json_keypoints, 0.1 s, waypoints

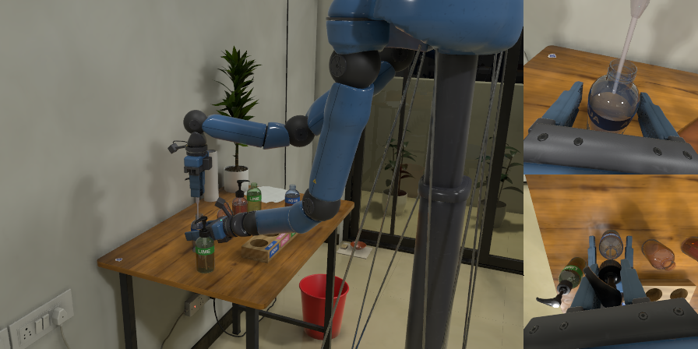R 614 50 957, 1 0 -100, 19 -98 0, 30. L 622 50 818, 95 0 -30, 0 -100 0, 78. Base. Camera -238 1370 1500, 41 -86 -30, -90 -43 1
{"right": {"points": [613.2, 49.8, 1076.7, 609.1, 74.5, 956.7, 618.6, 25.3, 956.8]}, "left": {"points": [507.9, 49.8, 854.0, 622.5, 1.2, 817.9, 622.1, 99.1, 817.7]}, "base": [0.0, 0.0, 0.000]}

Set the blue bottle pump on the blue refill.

{"right": {"points": [618.0, 40.8, 1136.8, 616.4, 50.7, 1016.8, 619.9, 31.0, 1016.8]}, "left": {"points": [444.9, 42.0, 873.1, 559.6, -6.6, 837.6, 559.4, 91.4, 837.9]}, "base": [-0.2, -0.4, 0.000]}
